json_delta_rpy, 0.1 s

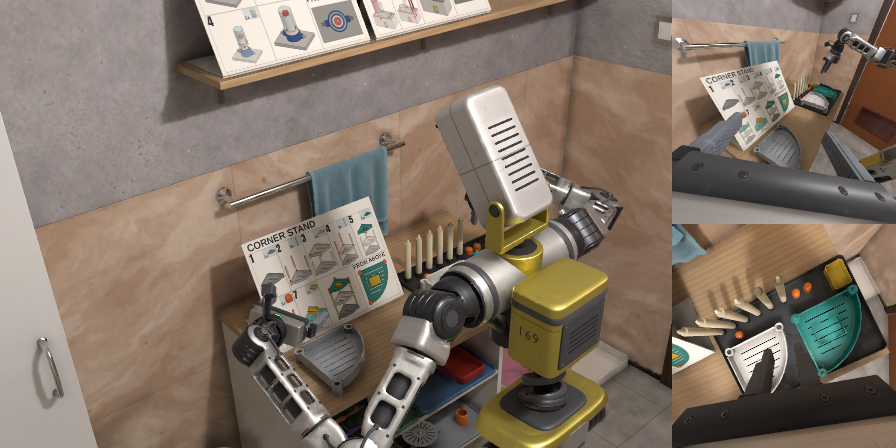R 460 -393 203, 31 -10 -94, -30 -95 0, 28. L 355 321 294, 48 -84 -24, -88 -45 -17, 110. Base. Camera -712 1023 1171, 70 -54 -47, -63 -77 -6

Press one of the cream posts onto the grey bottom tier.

{"base": {"forward": 0.0, "left": 0.0, "turn_left": 2.9}}
